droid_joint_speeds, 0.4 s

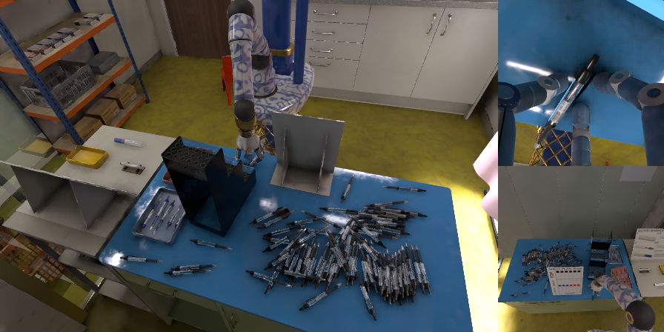R joints -7 33 12 107 -10 40 123, 495 129 14, 1 0 -100, -13 -99 0, 28, tips 0 -22 146, 19 11 146, -19 11 146. Torso joints 465. Base. Camera 1206 512 858, -60 -33 -73, -41 91 -7

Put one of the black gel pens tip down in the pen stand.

[0.00, 0.00, 0.00, 0.00, 0.00, 0.00, 0.00, 0.87, 0.000, 0.015, 0.001, -0.013, -0.006, 0.000, 0.008, -0.007, -0.001, 0.000, 0.000, 0.000, 0.000]
